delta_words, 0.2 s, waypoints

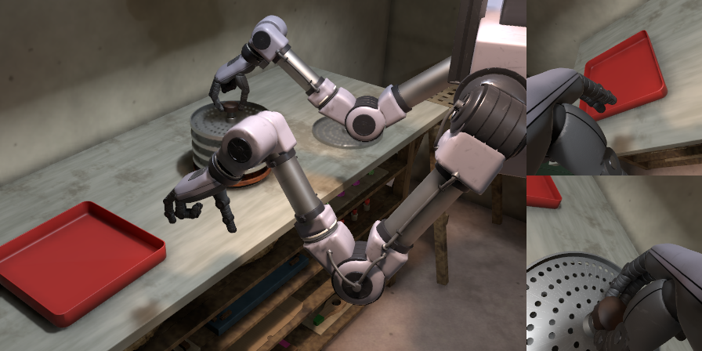R -89 668 1437, 0 100 1, -100 0 6, 34, tips 15 22 124, 23 71 125, 5 71 125, -12 41 57, -27 39 52. L -119 666 921, 0 100 0, 94 0 -35, 96, tips 15 12 123, 26 -105 124, 5 -106 125, -11 -40 66, -27 -38 60. Base. Camera 866, 0 52 85, 100 1 0

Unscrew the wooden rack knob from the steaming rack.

R left 1 up 1 ccw 28 close 15t501528492i499486496m500486495r500500499l500501499 L left 1t500500500r500500500l500500500 B500500500
